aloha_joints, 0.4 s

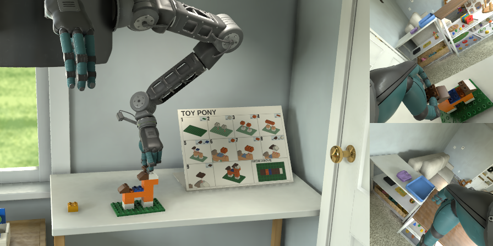R joints 95 28 -79 88 -118 85 -121, 632 -72 1355, 0 0 -100, 100 0 0, 96, tips 15 -12 123, 21 106 124, 4 106 125, -13 107 122. L joints -41 77 -74 125 108 68 -53, -18 304 910, 0 0 -100, -100 5 0, 16, tips 17 -25 107, 18 -67 108, 6 -45 63, -10 -42 56. Torso joints 635. Base. Camera 1579 -300 1535, -88 40 -26, 41 91 3
[-0.719, 1.350, -1.296, 2.178, 1.878, 1.193, -0.928, 0.16, 0.017, -0.025, 0.107, 0.018, -0.067, 0.108, 0.006, -0.045, 0.063, -0.010, -0.042, 0.056, 1.665, 0.484, -1.371, 1.544, -2.052, 1.488, -2.112, 1.00, 0.015, -0.012, 0.123, 0.021, 0.106, 0.124, 0.004, 0.106, 0.125, -0.013, 0.107, 0.122, 0.635, 0.000, 0.000, 0.000]

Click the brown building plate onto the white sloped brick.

[-0.711, 1.364, -1.296, 2.165, 1.855, 1.151, -0.886, 0.01, 0.019, -0.046, 0.097, 0.022, -0.047, 0.097, 0.006, -0.045, 0.063, -0.010, -0.042, 0.056, 1.665, 0.484, -1.371, 1.543, -2.052, 1.487, -2.112, 1.00, 0.015, -0.012, 0.123, 0.021, 0.106, 0.124, 0.004, 0.106, 0.125, -0.013, 0.107, 0.122, 0.635, 0.000, 0.000, 0.000]
